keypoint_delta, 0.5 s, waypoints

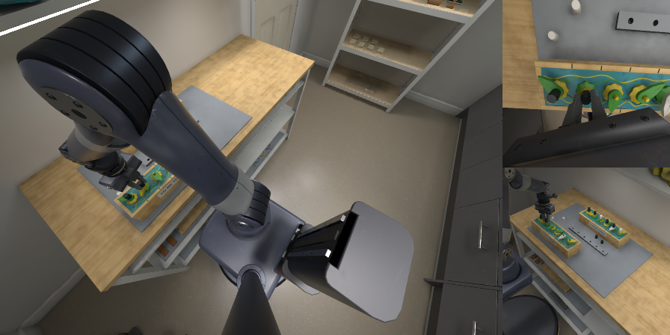R -398 558 232, 0 100 0, 26 0 97, 18. Base. Camera 674, 0 88 47, 100 0 0

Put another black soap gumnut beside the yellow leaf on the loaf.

R500501500497499489503499510 B500500500
